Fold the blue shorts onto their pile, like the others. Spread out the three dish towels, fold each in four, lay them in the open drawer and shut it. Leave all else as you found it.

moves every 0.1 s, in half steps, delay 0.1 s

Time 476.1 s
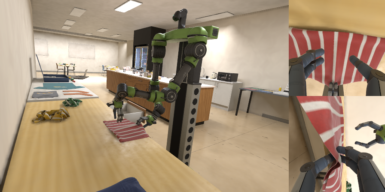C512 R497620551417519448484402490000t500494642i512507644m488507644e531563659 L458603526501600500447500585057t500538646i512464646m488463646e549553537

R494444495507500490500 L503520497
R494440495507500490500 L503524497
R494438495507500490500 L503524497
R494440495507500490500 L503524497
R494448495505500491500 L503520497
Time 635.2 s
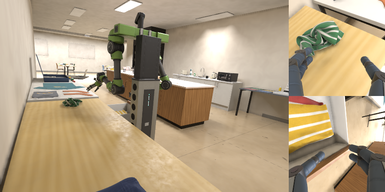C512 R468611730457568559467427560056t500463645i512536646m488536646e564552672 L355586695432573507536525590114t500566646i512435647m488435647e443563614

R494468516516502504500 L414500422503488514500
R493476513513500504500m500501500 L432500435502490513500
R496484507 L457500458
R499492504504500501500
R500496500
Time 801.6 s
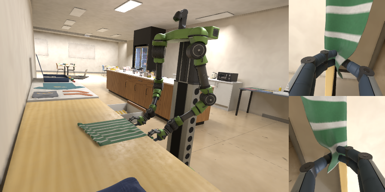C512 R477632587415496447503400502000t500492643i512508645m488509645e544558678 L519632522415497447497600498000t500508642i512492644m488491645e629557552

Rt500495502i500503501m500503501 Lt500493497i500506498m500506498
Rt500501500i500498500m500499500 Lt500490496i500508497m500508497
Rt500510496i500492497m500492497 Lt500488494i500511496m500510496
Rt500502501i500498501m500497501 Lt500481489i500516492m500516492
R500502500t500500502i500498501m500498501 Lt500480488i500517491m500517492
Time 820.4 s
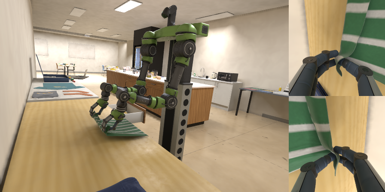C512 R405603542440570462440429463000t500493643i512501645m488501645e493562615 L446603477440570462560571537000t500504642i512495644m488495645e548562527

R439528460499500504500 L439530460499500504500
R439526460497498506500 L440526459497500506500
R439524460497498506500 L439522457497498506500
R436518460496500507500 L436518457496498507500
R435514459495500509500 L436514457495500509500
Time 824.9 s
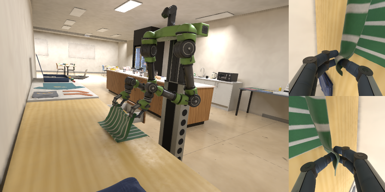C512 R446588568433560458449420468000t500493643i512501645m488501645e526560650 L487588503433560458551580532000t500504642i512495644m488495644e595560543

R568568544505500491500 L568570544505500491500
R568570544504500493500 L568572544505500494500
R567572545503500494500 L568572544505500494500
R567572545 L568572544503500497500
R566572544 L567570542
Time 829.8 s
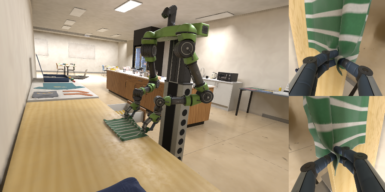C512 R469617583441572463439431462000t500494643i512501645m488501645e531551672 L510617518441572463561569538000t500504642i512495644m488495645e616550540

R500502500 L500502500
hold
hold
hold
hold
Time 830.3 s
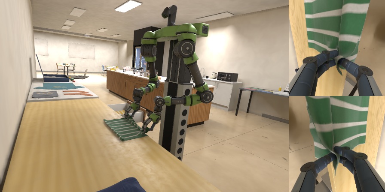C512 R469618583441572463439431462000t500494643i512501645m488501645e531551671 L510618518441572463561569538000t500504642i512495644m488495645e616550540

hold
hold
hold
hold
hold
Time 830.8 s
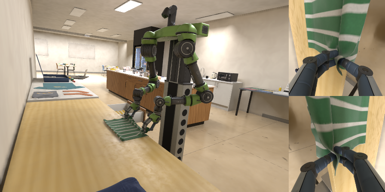C512 R469618583441572463439431462000t500494643i512501645m488501645e531551671 L510618518441572463561569538000t500504642i512495644m488495645e616550540

R503500503497500503500 L503500503499500504500
R509502505495500506500 L509502505496500507500
R517504511492500512500 L517504511492500512500
R523506516491500516500 L523506513489500515500
R526506519489500517500 L528506517487500518500
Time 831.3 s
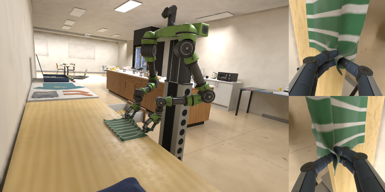C512 R471618583439569462442427464000t500494643i512501645m488501645e530549674 L512618519439569461558573537000t500504642i512495644m488495645e619549538

R526506519488500519500 L528506517488500519500
R522504515488500516500 L523504516489502517500
R519502512491498513500 L516502512492502514500
L510502507
L504500504499500504500
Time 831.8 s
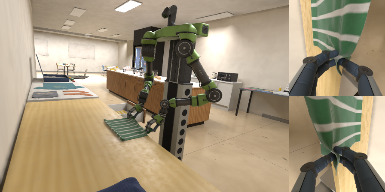C512 R475619586431558457451419469000t500493643i512501645m488501645e516544686 L516619522431558457549582531000t500504642i512495644m488495644e624543520

R501500501499500501500
hold
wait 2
Ri500482490m500482490 Lt500482489i500516492
Rt500516492i500489494m500488494 Lt500487494i500511495m500511495
Rt500504499i500501499m500501499 Lt500499500i500501499m500501499
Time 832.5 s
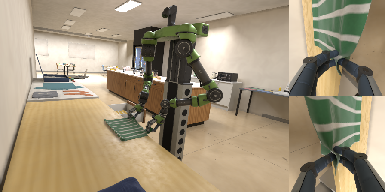C512 R476619587431558456451418469000t500493643i512501645m488501645e515544686 L516619522431558457549582531000t500504642i512495644m488495644e625543519

Rt500495502i500510501m500510501 Lt500507503i500494502m500494502
Rt500493502i500511501m500511501 Lt500509503i500493502m500493502
Rt500492502i500510501m500510501 Lt500509503i500494502m500494502
Rt500494501i500507501m500507501 Lt500507502i500493501m500494501
Rt500495501
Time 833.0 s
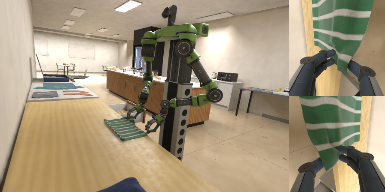C512 R476619587431558456451418469009t500487645i512512646m488513646e515544686 L516619522431558457549582531008t500514645i512488647m488488647e625543519

Rt500497500 Lt500502500i500497500
Rt500499500
Rt500497500i500504500m500504500 Lt500503500i500497500m500496500
Rt500496500 Lt500504500i500496500m500496500
Ri500504500
Ri500502500m500502500 Lm500498500
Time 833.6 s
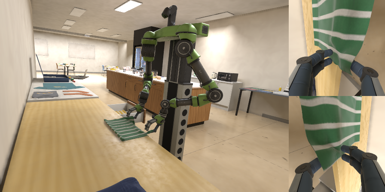C512 R476619587431558456451418469022t500480646i512519647m488519647e515544686 L516619522431558457549582531022t500520646i512481647m488481647e625543519

Rt500497500i500504500m500504500 Lt500503500i500497500m500497500
Rt500496500i500504500m500504500 Lt500504500i500496500m500496500
hold
Rm500502500
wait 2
Rt500496500i500504500m500504500 Lt500503500i500497500m500496500
Lt500504500i500496500
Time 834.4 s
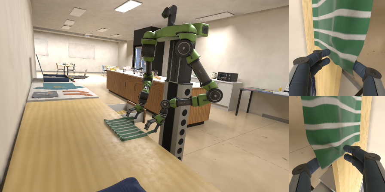C512 R476619587431558456451418469031t500475646i512523647m488523647e515544686 L516619522431558457549582531030t500524646i512477647m488477647e625543519

hold
hold
Rt500497500i500504500m500504500 Lt500503500i500497500m500497500
Rt500496500i500504500m500504500 Lt500504500i500496500m500495500
hold
hold
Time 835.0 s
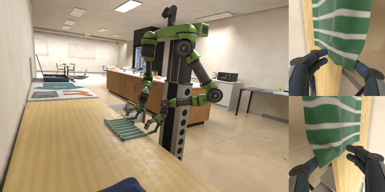C512 R476619587431558456451418469044t500469646i512530647m488530647e515544686 L516619522431558457549582531043t500531646i512471647m488470647e625543519

hold
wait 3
B496500500
B484499500
B468499500
L507498504 B454499500
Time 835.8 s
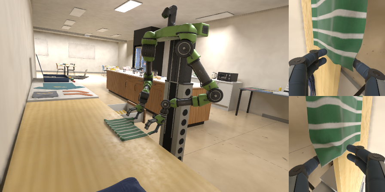C512 R478619588431558457451419469046t500468646i512530647m488531647e517544688 L518619523431558457549581531045t500532646i512469647m488469647e626543521

B448499500
B449498500
B458498500
B473499501
hold
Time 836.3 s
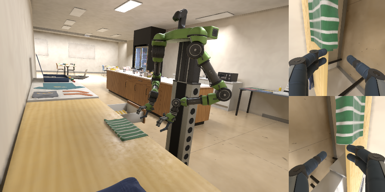C512 R500618603431557456452418470046t500468646i512530647m488531647e537544701 L541618538430557456548582530045t500532646i512469647m488469647e646543534

hold
hold
hold
hold
hold
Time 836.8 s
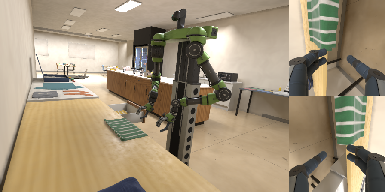C512 R499619602431558456451418469046t500468646i512530647m488531647e538544702 L540619537431558456549582531045t500532646i512469647m488469647e648543536

hold
hold
hold
hold
hold
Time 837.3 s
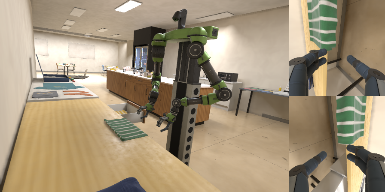C512 R499619602431558456451418469046t500468646i512531647m488531647e539544702 L540619538431558456549582531045t500532646i512469647m488469647e649543536

hold
hold
hold
hold
hold
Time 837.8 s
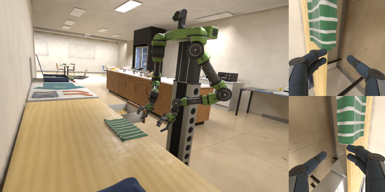C512 R500619603431558456451418469046t500468646i512530647m488531647e539544702 L541619538431558456549582531045t500532646i512469647m488469647e649543536

hold
hold
hold
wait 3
R503504494499500501500t500499500i500502500m500502500 L496492499504496501500
R504506487497500503500t500496500i500504500m500504500 L490482496511490502500t500501500i500499500
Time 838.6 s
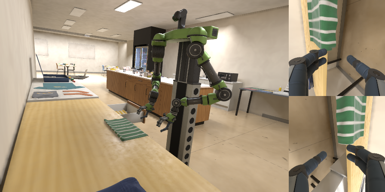C512 R500619602431558456451418469046t500468646i512531647m488531647e539544702 L540619538431558456549582531045t500532646i512469647m488469647e649543536

R506512476496500507500 L480470492522484506500
R508516467493500510500i500503500m500503500 L473460488529478507500t500502500i500498500m500499500
R510520463492500512500t500496500i500504500m500504500 L468452487532474510500t500501500
R511522461492500512500i500504500m500504500 L467448486534474510500t500501500
R511524461492500512500t500495500i500505500m500505500 L467448486536472511500
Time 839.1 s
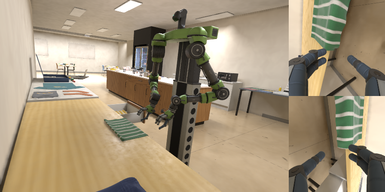C512 R501621597428552454456415472056t500463646i512536647m488536647e531547699 L537612536434562457541577549048t500533646i512468647m488468647e650544549

R511522458492500512500 L463448485536472511500t500501500i500499500m500499500
R509520457492500512500t500496500i500504500m500504500 L457454485534472510500
R509516454493500510500t500496500i500504500m500504500 L448462485533472506500t500501500m500498500
R508514456493500510500i500504500m500504500 L437472486533470503500
R507512454493500510500t500496500i500504500m500504500 L427480485534468499500t500501500i500499500
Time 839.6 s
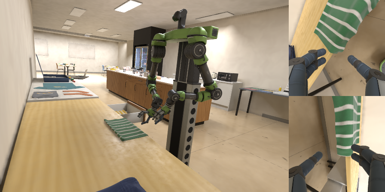C512 R503625588424543452463410477068t500457646i512542647m488542647e523553689 L527603533439569460523563574050t500534646i512467647m488467647e640549564

R505510456493500510500 L421486485532468497500t500501500
R505508456493500510500t500497500i500503500m500503500 L419490485534468496500t500502500i500498500m500499500
R505508456495500509500 L419490485532468497500
R505508453493500510500t500497500i500503500m500503500 L419490485532468497500m500499500
R505508456493500510500 L419490485532468497500
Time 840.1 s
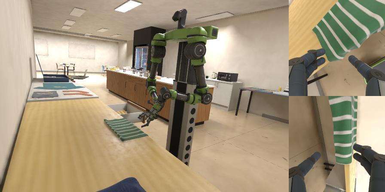C512 R503627579421536450470407481076t500453646i512546647m488546647e523557680 L512601531449579465506544589053t500536646i512465647m488466647e620559560

R507508454493500510500t500497500i500504500m500504500 L419490485534468496500t500501500i500499500m500498500
R505508456493500510500m500503500 L419490485534468496500
R505508456495500509500t500497500i500503500m500503500 L417490487532468494500i500499500
R501508457495500509500 L417492489531468493500
R498506460496500507500t500498500i500502500m500502500 L415494492529468489500
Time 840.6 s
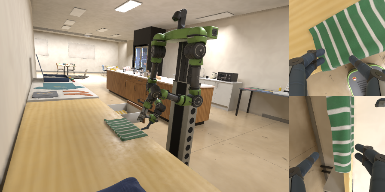C512 R504629570419528449476404485084t500449646i512550647m488550647e524560672 L495600528459587473487524596055t500537646i512465647m488464647e600564554

R494504465496500507500 L414498497528470485500
R490502466496500507500t500498500i500502500m500502500 L409500498526470480500t500501500i500499500
R487502469 L407502501524470476500
R487502469496500504500t500498500i500502500m500502500 L405502503524470476500
R487502469496500504500 L407502504524472476500
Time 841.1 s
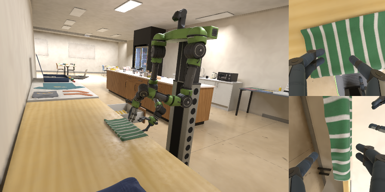C512 R502629564418523449480403487088t500447646i512552647m488552647e527561667 L480600528475595481470511595056t500537646i512464647m488464647e582564548

R487502469496500504500t500498500i500502500m500502500 L408502503524472476500t500501500i500499500m500499500
R487502469497500506500 L408502503524470476500
R489502471497500506500m500502500 L411502502524470476500
R490502475497500506500 L422502502522474479500
R492502479 L439500501518480484500
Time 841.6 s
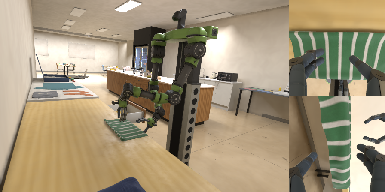C512 R499630558417519448484402490092t500445646i512554647m488554647e529563661 L462601529494600494453502588057t500538646i512463647m488464647e558558541

L463500502
R498500493499500501500
R501500499
L501498501500500500500
hold
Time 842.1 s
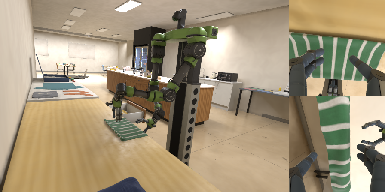C512 R498630556416518448485402491092t500445646i512554647m488554647e530563659 L456602529500600500447500585057t500538646i512463647m488464647e548553538

hold
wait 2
R501498501
R503496503 L503496500
hold
hold
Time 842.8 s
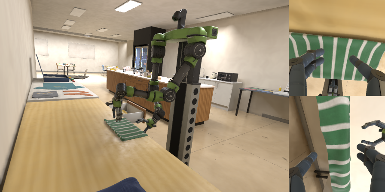C512 R498630556416518448485402491092t500445646i512554647m488554647e529563659 L456601529500600500447500585057t500538646i512463647m488464647e548553538

hold
R494500495
R484500488
R469500477
R458498469
R452498464
